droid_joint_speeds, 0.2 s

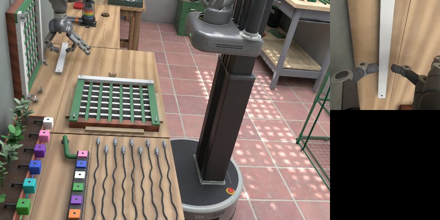R joints 46 96 79 57 -118 95 160, 727 -218 821, -4 -1 -100, -100 -5 4, 30, tips 0 -29 158, 30 124 157, 0 25 160, -30 125 157. Torso joints 847. Base. Camera 484 1468 1600, -16 -83 -54, -99 10 13

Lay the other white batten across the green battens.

[-0.02, 0.02, 0.02, -0.07, 0.03, -0.01, 0.02, 0.80, 0.000, 0.000, 0.000, 0.000, 0.000, 0.000, 0.000, 0.000, 0.000, 0.000, -0.007, 0.004, 0.000, 0.000, 0.000, 0.00]
